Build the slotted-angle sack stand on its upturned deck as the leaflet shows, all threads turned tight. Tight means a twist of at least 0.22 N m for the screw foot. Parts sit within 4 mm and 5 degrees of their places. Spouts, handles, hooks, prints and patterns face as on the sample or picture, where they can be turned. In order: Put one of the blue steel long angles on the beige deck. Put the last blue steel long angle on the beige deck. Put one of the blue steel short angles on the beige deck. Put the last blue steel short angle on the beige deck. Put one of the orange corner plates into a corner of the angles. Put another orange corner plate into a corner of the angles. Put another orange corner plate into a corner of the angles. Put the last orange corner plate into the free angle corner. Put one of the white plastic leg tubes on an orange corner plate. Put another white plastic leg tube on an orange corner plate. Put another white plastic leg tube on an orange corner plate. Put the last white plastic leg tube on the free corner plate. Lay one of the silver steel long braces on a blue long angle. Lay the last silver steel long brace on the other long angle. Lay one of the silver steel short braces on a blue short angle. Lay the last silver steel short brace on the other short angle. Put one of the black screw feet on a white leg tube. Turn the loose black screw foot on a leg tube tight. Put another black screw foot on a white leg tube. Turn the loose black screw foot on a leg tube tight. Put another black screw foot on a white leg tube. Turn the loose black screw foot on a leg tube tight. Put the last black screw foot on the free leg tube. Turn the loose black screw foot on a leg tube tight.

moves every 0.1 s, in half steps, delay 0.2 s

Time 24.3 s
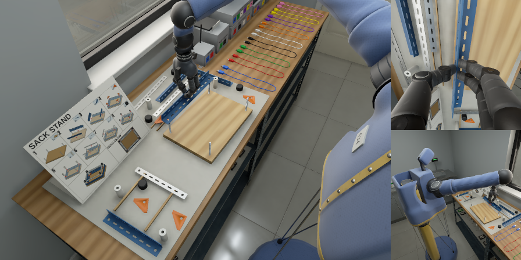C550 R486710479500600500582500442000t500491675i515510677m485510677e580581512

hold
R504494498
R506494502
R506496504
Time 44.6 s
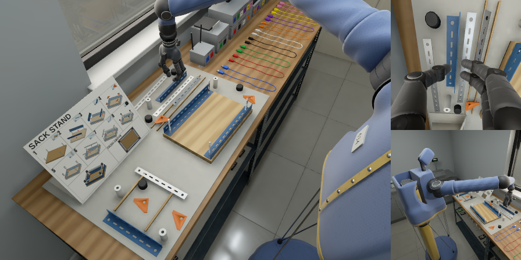C550 R467725525500600500585500447022t500477676i515521678m485521678e568597510

R502546498
R502552496500500500500t500503500i500496500m500497500
R502546496t500504500m500496500
R502528498i500495500
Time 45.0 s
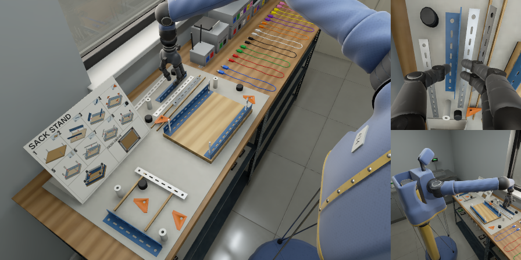C550 R467731526500600500585500447022t500477676i515521678m485521678e567601509

R502510498t500504500i500495500m500496500
Rt500504500i500495500m500496500
Rt500504500i500495500m500496500
Rt500504500i500495500m500496500
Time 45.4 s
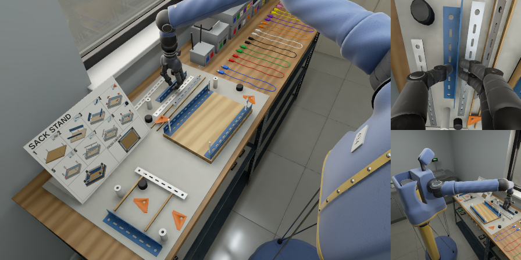C550 R467739525500600500585500447013t500482676i515516678m485517678e565605509

Rt500504500i500495500m500496500
Rt500504501i500500499m500496501
Rt500504500i500501499m500496500
Rt500499500i500502500m500495500
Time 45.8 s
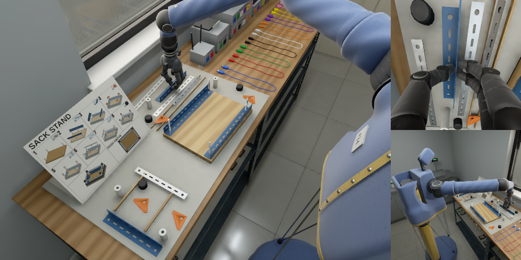C550 R467739525500600500585500447002t500487676i515511678m485512678e565605509

Rt500510495i500491497m500492496
Rt500521489i500482493m500484492
Rt500530483i500476489m500478488
Rt500529483i500478490
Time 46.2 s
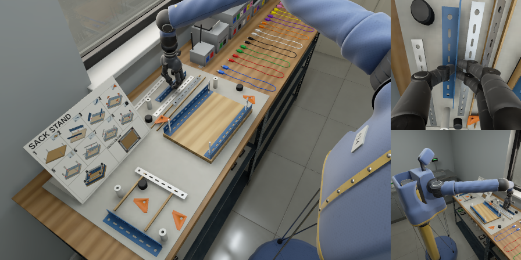C550 R467739525500600500585500448000t500488676i515511677m485510678e565605509

R502492496
R502480496i500478489
R502462496
R503438488500504500500
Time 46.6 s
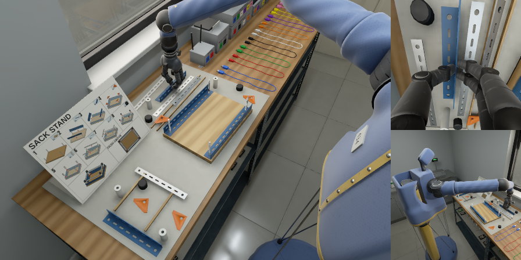C550 R467739525500600500585500447000t500490676i515509677m485509677e565605509

R504418474500510500500e506464500
R509420448500522500500
R515432423500536500500
R520454397500550498500
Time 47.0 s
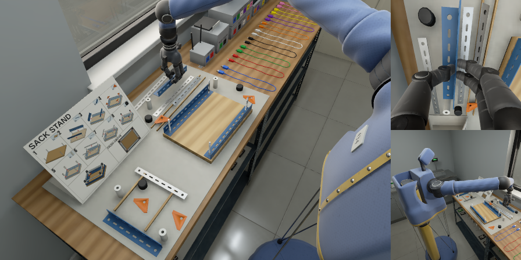C550 R467726522500600500582500443000t500490676i515509677m485509677e569599510

R523468377498560498500e510504505
R524474367498562500500e504506502
R524474367498562500500e500502500
R526474369498562498500e488504495
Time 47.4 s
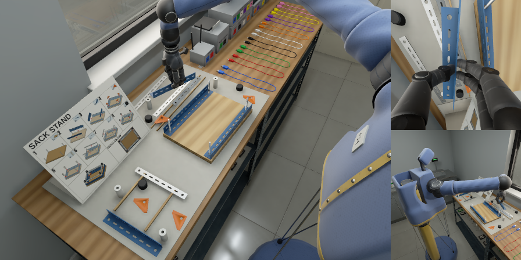C550 R472717499500600501554501416000t500490676i515509677m485509677e574596512

R524474369498564498500e480508493
R524476367498564500500e477506491
R524476367498562500500e473500488
R524476369498560498500e461474480
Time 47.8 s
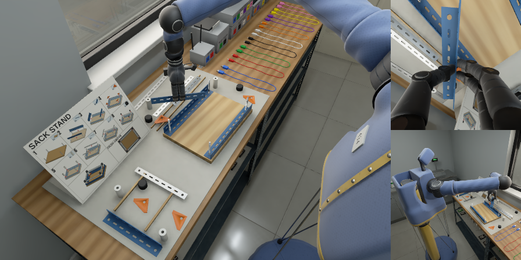C550 R477712471500600501509501400000t500490676i515509677m485509677e573596512

R521476373498560498500e450440467
R521476385498554500500e452432463
R518480401498546500500e460448468
R514486425498536498500e467474476
